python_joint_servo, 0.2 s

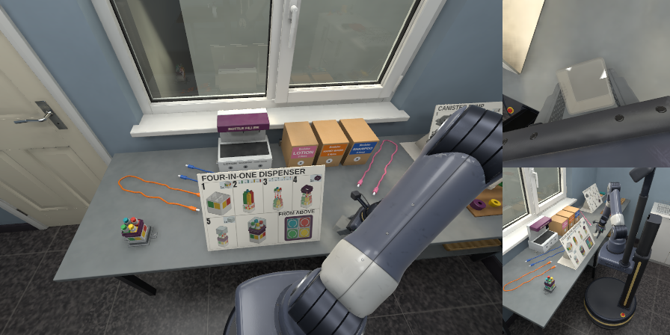R joints 54 50 107 40 31 -131, 333 -248 31, 26 21 -94, 65 -76 1, 58. Torso joints 531. Base. Head -6 49. Camera 18 144 774, 66 -7 -75, -10 -99 0
arm.servo_j([0.940, 0.874, 1.860, 0.706, 0.538, -2.279])
arm.gripper.move(0.058)
torso.move(0.531)
base.move(0.000, 0.000, 0.000)
head.move(-0.101, 0.850)

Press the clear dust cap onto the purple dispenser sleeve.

arm.servo_j([0.940, 0.876, 1.858, 0.705, 0.539, -2.277])
arm.gripper.move(0.049)
head.move(-0.102, 0.850)
